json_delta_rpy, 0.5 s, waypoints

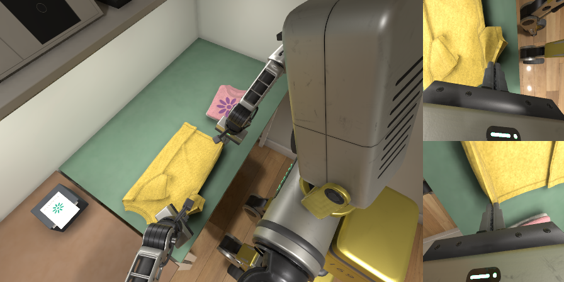R 366 -167 830, 23 1 -97, 97 4 23, 2. L 308 171 855, 12 -42 -90, -94 25 -24, 2. Base. Camera 137 228 1595, 31 -41 -86, -81 -58 -2

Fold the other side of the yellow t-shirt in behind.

{"right": {"position": {"x": 15.7, "y": 1.7, "z": 8.3}, "rotation": {"roll": 0.0, "pitch": 4.5, "yaw": 0.0}, "grip": 0.01}, "left": {"position": {"x": 29.9, "y": 2.1, "z": 14.0}, "rotation": {"roll": -2.8, "pitch": 11.9, "yaw": 17.2}, "grip": 0.00}, "base": {"forward": 0.1, "left": 0.0, "turn_left": 0.0}}
